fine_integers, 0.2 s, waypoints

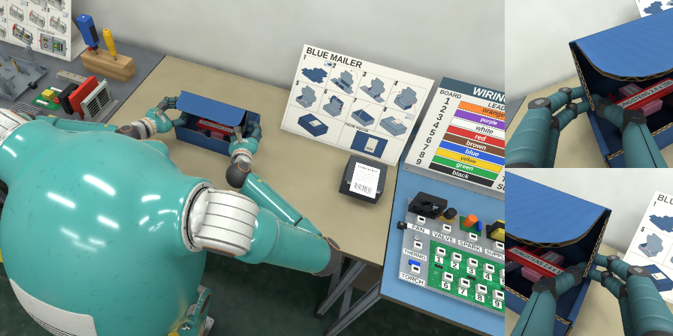R 485 -110 909, 94 26 -23, 33 -88 34, 0, tips 0 -8 144, 12 13 145, -12 6 145. L 483 119 910, 95 -23 -22, -29 -90 -32, 0, tips 0 8 144, 12 -12 144, -12 -5 145. Base. Camera -243 -363 1734, 57 17 -80, 36 -93 5
48481,-11050,90878,23115,7454,19136,3,0,-763,14395,1151,1331,14472,-1151,568,14458,48333,11855,90987,-23087,6707,-19256,0,0,832,14370,1151,-1211,14397,-1152,-476,14456,0,0,0

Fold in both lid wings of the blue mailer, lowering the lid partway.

48326,-10555,90278,23018,7832,19149,0,0,477,13685,1152,-990,13369,-1151,475,14464,48361,11423,90415,-22902,7034,-19313,0,0,932,14370,1151,-1311,14397,-1151,-576,14456,-8,0,1
